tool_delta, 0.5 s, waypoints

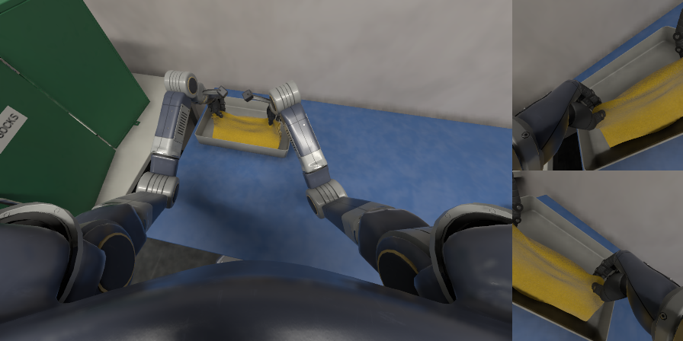R 56 512 493, -10 99 1, 15 1 99, 5, tips 13 40 123, 20 59 125, 4 60 125, -13 56 122, -27 56 109. L -146 512 532, 10 99 -3, -21 -1 -98, 1, tips 19 -42 123, 21 -59 126, 4 -57 125, -12 -53 121, -28 -54 109. Base. Head 0 62. Camera 626, 0 88 47, 100 0 0

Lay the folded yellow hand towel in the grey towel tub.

R494548545513501502495t505515494i500490496m500494498r500498500l500500500 L494451545487500499499t498485493i499512496m501505498r500499500l500500500 B500500500 E500499
